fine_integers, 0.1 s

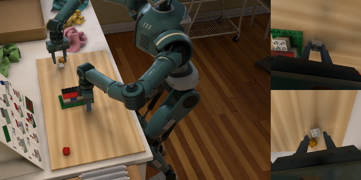R 516 -191 866, 0 0 -100, 98 19 0, 47. L 428 172 842, 0 0 -100, 7 100 0, 31. Base. Camera 584 1429 2035, -22 -72 -66, -96 27 3
51640,-19078,86626,-19933,-24276,79,4653,42842,17164,84235,-1148,-31390,-75,3053,0,0,0

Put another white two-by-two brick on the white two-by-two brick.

51639,-19101,86607,-19934,-24277,75,4653,42848,16393,88038,-942,-31399,-67,1703,2,2,1
